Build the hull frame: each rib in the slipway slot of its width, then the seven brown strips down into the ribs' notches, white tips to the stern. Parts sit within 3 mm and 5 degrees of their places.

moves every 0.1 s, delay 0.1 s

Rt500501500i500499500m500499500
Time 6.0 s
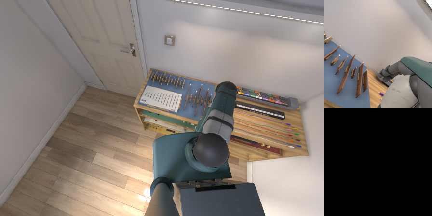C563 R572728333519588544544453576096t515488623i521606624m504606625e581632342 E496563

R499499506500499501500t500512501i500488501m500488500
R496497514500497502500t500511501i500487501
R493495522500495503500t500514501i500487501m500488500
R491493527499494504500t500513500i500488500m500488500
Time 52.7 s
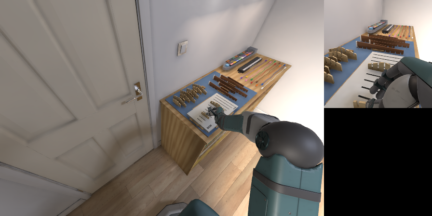C549 R577662388461576551578498562013t515533624i522561625m504561625e565562281 E552549

R473497542503499505500
R471501544503498505500
R471501544503498505500
R471502543503499505500
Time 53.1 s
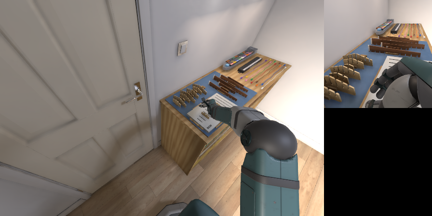C549 R566660405454572553577502564014t515532624i522561625m504561625e561572289 E552549

R472502540503499504500
R476502534502498503500
R480502527502498502500
R485502520501499502500
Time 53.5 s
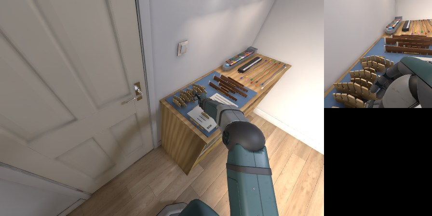C549 R555661420449568553575504566014t515532624i522561625m504561625e557584295 E552549

R490501513
R495500507
hold
hold
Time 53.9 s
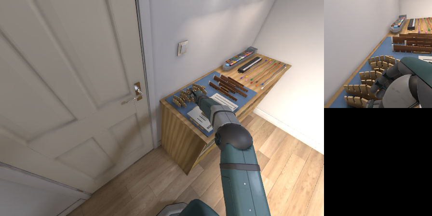C549 R551661425448567553574505567014t515532624i522561625m504561625e556589297 E552549

hold
hold
B501500500
B508500500
B521500500
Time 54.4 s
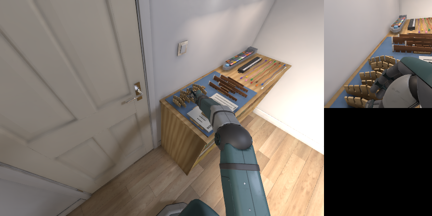C549 R551661426448567553574505567014t515532624i522561625m504561625e556589298 E552549

R501501500500500500500 B536500499
B549500498
B557500497
B562500498
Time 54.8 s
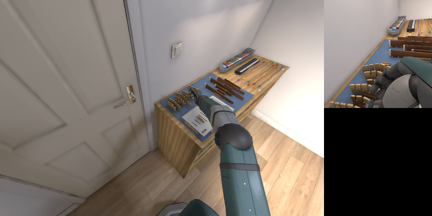C549 R551661425448567553574505567014t515532624i522561625m504561625e556589297 E552549

B561500498
B556500498
B547500498
B535500498
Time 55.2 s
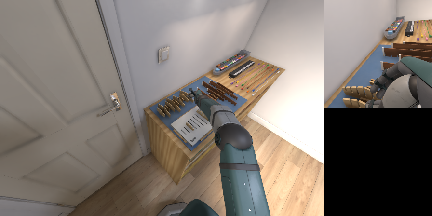C549 R551662425448567553574505567014t515532624i522561625m504561625e553589295 E552549

B519500499
hold
R499498499
hold
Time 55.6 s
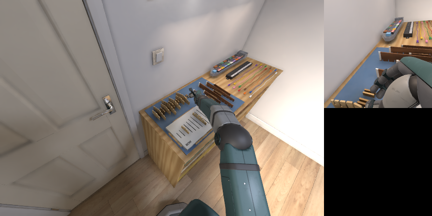C549 R551661425448567553574505567014t515532624i522561625m504561625e556589297 E552549

hold
hold
hold
R497502502
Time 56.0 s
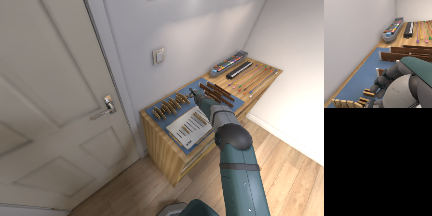C549 R551661425448567553574505567014t515532624i522561625m504561625e556589297 E552549

R493506505500499500500
R489510509
R487513511500499501500
R489513511500499501500
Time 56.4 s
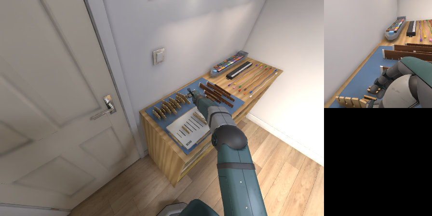C549 R547665429447566552573506568014t515532624i522561625m504561625e554595299 E552549

R491512509
R494508506
R497505504t500505500i500496500m500495500
R499503502
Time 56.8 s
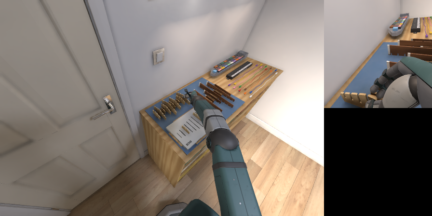C549 R544669431446566552573506569012t515533624i522561625m504561625e553602301 E552549

Rt500505500i500496500m500495500
R499501500500500500500t500505500i500495500m500494500
Rt500504500m500495500
Rt500504500i500495500m500497500
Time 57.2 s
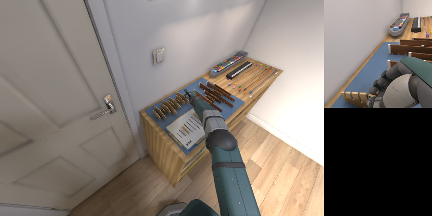C549 R544669432446566552573506569002t515538625i522555625m504555626e553603301 E552549

Rt500501499i499497500m500498499
R500501500t501506498i499498499m500497498
Rt501509497i499496498m500496498
R500500500t501510497
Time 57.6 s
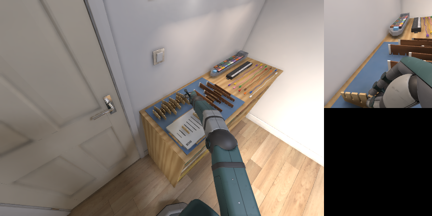C549 R544669432446566552573506569001t515538625i521554626m504554626e553603301 E552549

R501497499
R502493498
R503484496
R504476494
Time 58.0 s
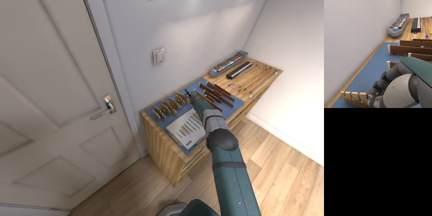C549 R544668431446566552573506568000t515539624i521554625m504554626e553602300 E552549

R507467491500501499500
R511463487
R519464480499501498500
R526471473498501497500
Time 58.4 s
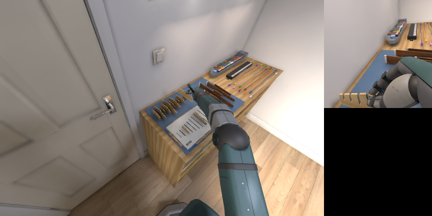C549 R549653426448567553574505568000t515539624i521555625m504554626e555585295 E552549

R532482468497502496500
R534492466496502495500
R536497465496502495500
R536498465496502495500t500508497i500495498
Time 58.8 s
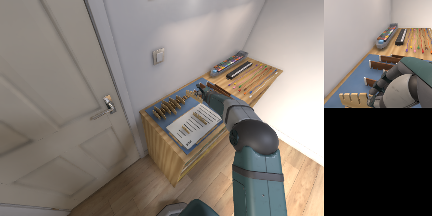C549 R563648412453572551576503565000t515539624i521555625m504554626e560570287 E552549

R537499464496502494500
R536501465496502494500
R533507469497502495500
R527514474497502496500
